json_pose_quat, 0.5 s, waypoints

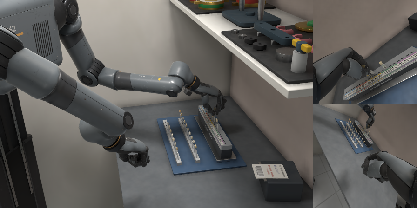R 442 -18 157, 1 0 -100, 46 89 0, 0, tips 36 77 95, 30 110 121, 6 41 65, -13 37 59. L 543 475 130, 12 12 -99, -81 -57 -17, 6, tips 24 -44 122, 24 -57 124, 6 -76 125, -15 -76 121. Base. Camera 890 -783 804, -38 81 -44, 91 41 -4
{"right": {"position": [0.442, -0.018, 0.157], "rotation": [0.004, 0.236, 0.972, 0.001], "gripper": 0.000, "thumb": [0.036, 0.077, 0.095], "index": [0.030, 0.110, 0.121], "middle": [0.006, 0.041, 0.065], "ring": [-0.013, 0.037, 0.059]}, "left": {"position": [0.543, 0.475, 0.130], "rotation": [0.082, -0.884, 0.459, -0.026], "gripper": 0.006, "thumb": [0.024, -0.044, 0.122], "index": [0.024, -0.057, 0.124], "middle": [0.006, -0.076, 0.125], "ring": [-0.015, -0.076, 0.121]}, "base": [0.000, 0.000, 0.000]}

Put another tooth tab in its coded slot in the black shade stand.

{"right": {"index": [0.029, 0.110, 0.121], "middle": [0.006, 0.040, 0.065]}, "left": {"position": [0.542, 0.474, 0.125], "gripper": 0.000, "thumb": [0.026, -0.058, 0.116], "index": [0.023, -0.044, 0.119], "middle": [0.006, -0.075, 0.125], "ring": [-0.016, -0.076, 0.121]}}
